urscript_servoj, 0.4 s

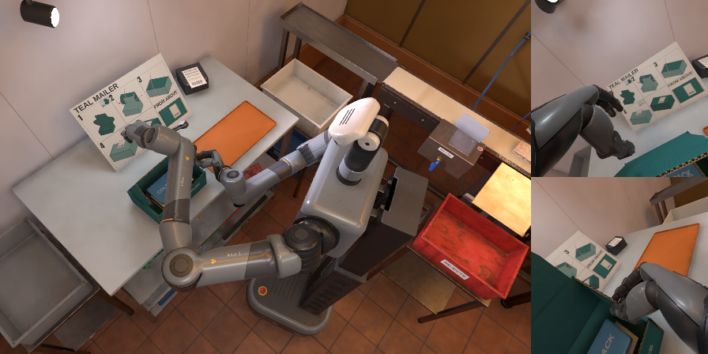R joints 18 14 -56 99 -41 -92 171, 567 -47 1006, 90 21 -39, 14 -97 -21, 3, tips 18 34 124, 24 53 125, 6 55 126, -13 47 121. L joints 74 56 -65 106 51 -61 63, 673 56 1187, 17 -12 -98, -96 20 -19, 60, tips 17 -8 124, 27 -85 124, 6 -85 124, -16 -85 121. Torso joints 752. Base. Camera 127 543 2156, 13 -48 -87, -91 -40 9
servoj([0.3181, 0.2514, -0.9818, 1.7216, -0.7175, -1.6065, 2.9767]) # right
rq_move(247) # right
set_thumb([0.018, 0.034, 0.124]) # right
set_index([0.024, 0.053, 0.125]) # right
set_middle([0.006, 0.055, 0.126]) # right
set_ring([-0.013, 0.047, 0.121]) # right
servoj([1.2958, 0.9821, -1.1351, 1.8458, 0.8954, -1.0631, 1.0990]) # left
rq_move(96) # left
set_thumb([0.017, -0.008, 0.124]) # left
set_index([0.027, -0.085, 0.124]) # left
set_middle([0.006, -0.085, 0.124]) # left
set_ring([-0.016, -0.085, 0.121]) # left
set_torso([0.752])
set_base([0.000, 0.000, 0.0000])

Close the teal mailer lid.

servoj([0.3166, 0.2537, -0.9818, 1.7227, -0.7081, -1.5946, 2.9746]) # right
rq_move(255) # right
set_thumb([0.019, 0.044, 0.121]) # right
set_index([0.024, 0.049, 0.124]) # right
set_middle([0.006, 0.045, 0.121]) # right
servoj([1.2816, 0.9032, -1.1950, 1.9627, 0.7629, -1.1629, 1.1756]) # left
set_thumb([0.017, -0.009, 0.123]) # left
set_index([0.027, -0.084, 0.125]) # left
set_middle([0.006, -0.084, 0.125]) # left
set_base([0.000, 0.000, 0.0002])
